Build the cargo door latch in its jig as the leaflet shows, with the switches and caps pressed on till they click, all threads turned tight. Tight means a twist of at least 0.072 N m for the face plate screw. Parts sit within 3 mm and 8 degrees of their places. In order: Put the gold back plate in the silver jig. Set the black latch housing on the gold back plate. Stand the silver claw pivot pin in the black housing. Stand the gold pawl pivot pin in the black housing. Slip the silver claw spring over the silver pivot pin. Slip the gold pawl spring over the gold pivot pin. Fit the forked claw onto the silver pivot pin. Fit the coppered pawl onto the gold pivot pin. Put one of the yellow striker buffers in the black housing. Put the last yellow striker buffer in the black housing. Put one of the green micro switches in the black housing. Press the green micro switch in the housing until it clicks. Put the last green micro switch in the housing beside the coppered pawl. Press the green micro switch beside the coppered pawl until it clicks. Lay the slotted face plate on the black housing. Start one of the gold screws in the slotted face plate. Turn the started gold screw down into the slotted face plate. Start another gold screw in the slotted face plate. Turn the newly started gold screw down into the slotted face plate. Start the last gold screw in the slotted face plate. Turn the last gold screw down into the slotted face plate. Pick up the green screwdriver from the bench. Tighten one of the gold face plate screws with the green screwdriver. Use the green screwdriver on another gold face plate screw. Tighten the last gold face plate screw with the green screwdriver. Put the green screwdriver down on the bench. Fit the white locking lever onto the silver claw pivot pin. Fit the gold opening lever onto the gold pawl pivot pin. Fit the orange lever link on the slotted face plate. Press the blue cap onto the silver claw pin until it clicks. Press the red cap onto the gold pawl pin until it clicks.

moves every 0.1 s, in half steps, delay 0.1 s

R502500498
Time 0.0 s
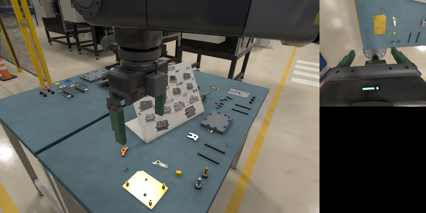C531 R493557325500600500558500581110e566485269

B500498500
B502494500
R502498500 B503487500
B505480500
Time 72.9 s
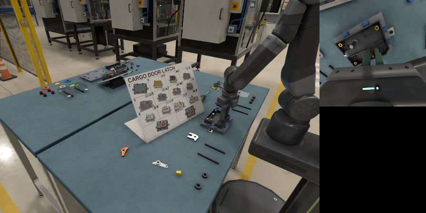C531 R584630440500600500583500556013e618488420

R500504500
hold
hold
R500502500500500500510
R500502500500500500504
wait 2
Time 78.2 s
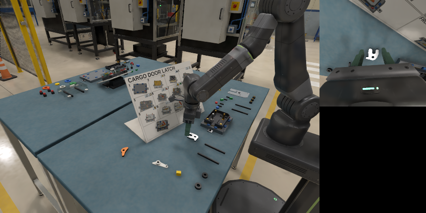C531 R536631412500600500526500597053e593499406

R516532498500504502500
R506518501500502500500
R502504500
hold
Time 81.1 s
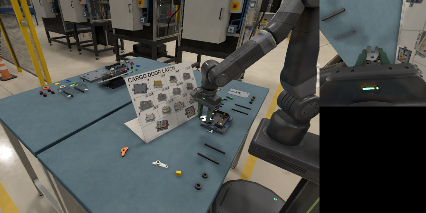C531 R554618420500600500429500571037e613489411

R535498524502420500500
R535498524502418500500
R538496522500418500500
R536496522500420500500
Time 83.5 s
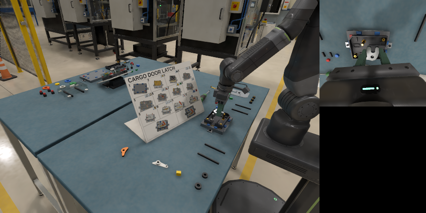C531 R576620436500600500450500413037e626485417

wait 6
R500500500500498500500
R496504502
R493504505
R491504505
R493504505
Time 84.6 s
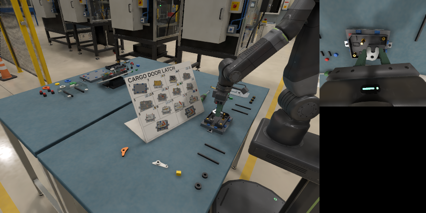C531 R575620436500600500451500413037e624486417

R493504505
R496506504
R498508502
R500508500
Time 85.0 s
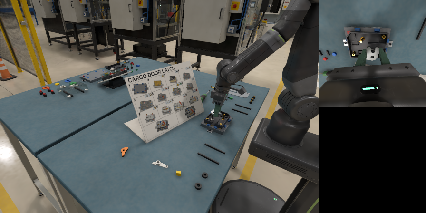C531 R573622437500600500451500413037e621487418

R502508500
R502510500
R502510500
R500510500
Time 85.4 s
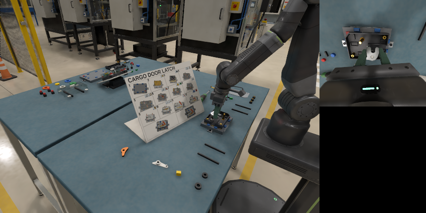C531 R574625437500600500451500413037e618487418

R500508500
R502508500
R502510500
R502510500
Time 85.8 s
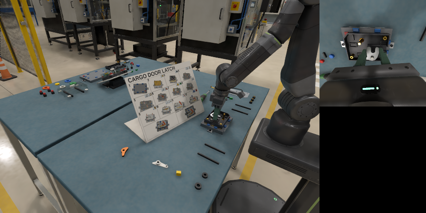C531 R574627437500600500451500413037e616488418

R500508500
R502508500
R502510500
R502508500
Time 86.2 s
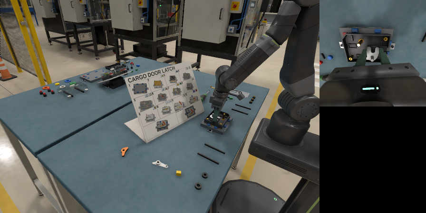C531 R573629437500600500451500413037e614489418

hold
R502498500
hold
hold
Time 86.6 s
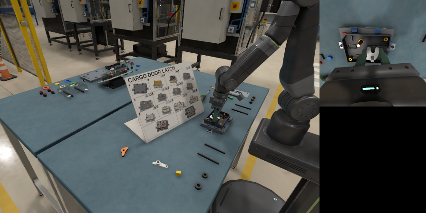C531 R573629437500600500451500413037e613489418

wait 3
R500500500500500500510
R500500500500500500505
hold
hold
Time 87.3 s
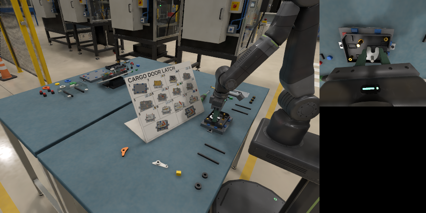C531 R573629437500600500451500413046e613489418

hold
hold
hold
hold
R502472500
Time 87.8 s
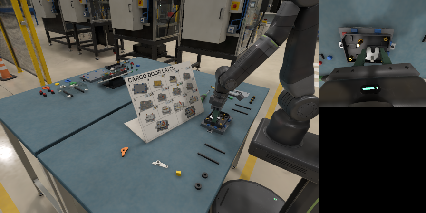C531 R573629437500600500451500413042e613489418

R498446498500504500500
R484440480500518500500
R461450457500534500503
R439470435500550500500
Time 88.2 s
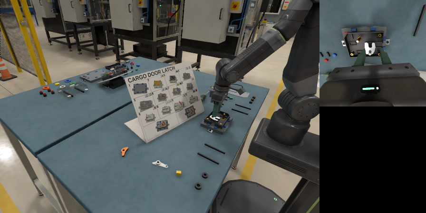C531 R569618432500600500439500421042e623486416

R425490419500564500504
R417500414500570500500
R417500414498570500505
R415500420498570502500
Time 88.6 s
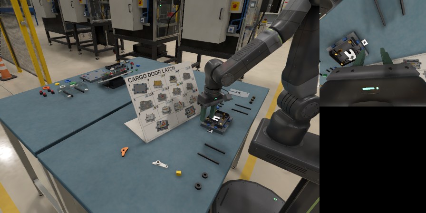C531 R554616416500600501411501454048e617488411

R408500425500570502500
R403500433500568500500
R398500440498564500500
R395500452498562502500
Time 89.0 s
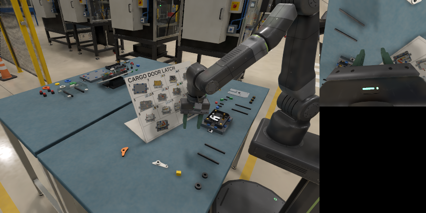C531 R533616400501600501400501505048e603494403

R392500459500560502504
R389500467500556502500
R384500473498554502505
R384500479498552502500
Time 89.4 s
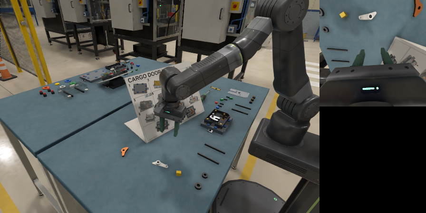C531 R505616390500600500415500552053e583508396

R385498481500552502500
R386498479500552502500
R386500479500550500500
R394502480500548500500
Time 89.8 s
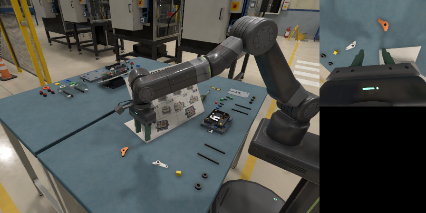C531 R482616386501600500438500578053e570521393

R400506480500544502503
R425526485500534504500
R457554493500520502500
R482558498500510502500
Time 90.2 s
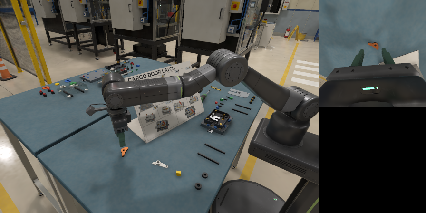C531 R463621382501600500463500593053e555545390

R496546500
R502522500
R502506500
hold
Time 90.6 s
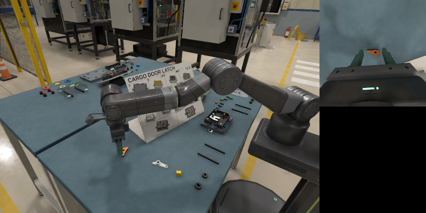C531 R461630382500600500466500594056e552552390

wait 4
R504496500
hold
R504496500
hold
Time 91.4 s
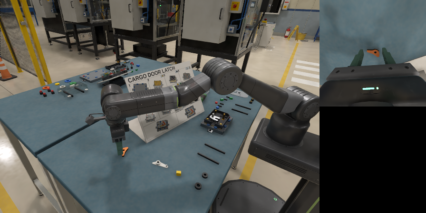C531 R461630382500600500466500594056e552552390

hold
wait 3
R516512504500486500500
R527528509500474500500
R521532508500480500500
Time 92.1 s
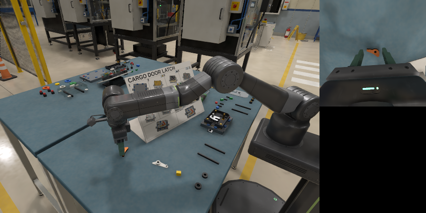C531 R463632383500600500459500591056e553551390

R512528503500492500500
R506516501
hold
hold
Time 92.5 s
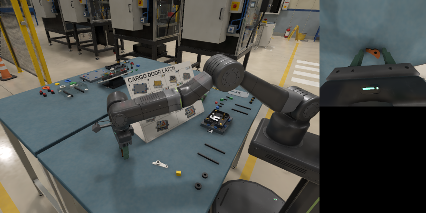C531 R465637383500600500453500588056e553549390

R502498500500498500460
R502498500500498500460
R502498500500500502460
hold
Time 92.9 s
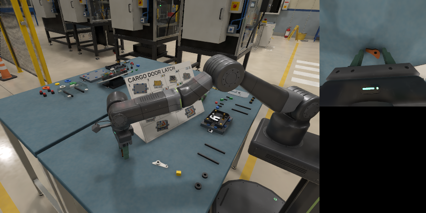C531 R465637383500600500453500588056e553550390

R504496500500500500460
R504496500500500500490
R502498500500500500490
R502498500500500500490
hold
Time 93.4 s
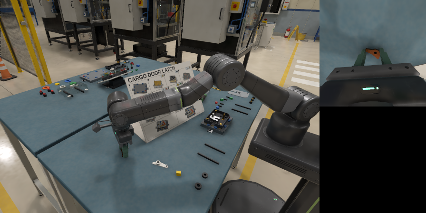C531 R465637383500600500453500588041e553549390

hold
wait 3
R502470500
R504440500
R513418506500496500500
